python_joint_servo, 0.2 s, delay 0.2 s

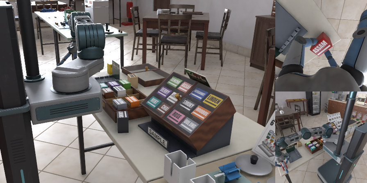R joints -44 -38 76 31 2 72 -12, 255 658 72, 1 0 -100, -6 100 0, 39, tips 0 -30 159, 126 0 136, 0 29 158, -126 0 136. Torso joints 585. Base. Camera -166 -1065 594, 40 84 -37, 90 -43 1
arm.servo_j([-0.775, -0.663, 1.328, 0.549, 0.027, 1.265, -0.213])
arm.gripper.move(0.039)
arm.move_thumb(0.000, -0.030, 0.159)
arm.move_index(0.126, 0.000, 0.136)
arm.move_middle(0.000, 0.029, 0.158)
arm.move_ring(-0.126, 0.000, 0.136)
torso.move(0.585)
base.move(0.000, 0.000, 0.000)

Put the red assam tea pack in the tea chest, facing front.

arm.servo_j([-0.629, -0.820, 1.258, 0.641, 0.003, 1.238, -0.250])
arm.gripper.move(0.024)
arm.move_thumb(0.000, -0.022, 0.156)
arm.move_middle(0.000, 0.020, 0.155)
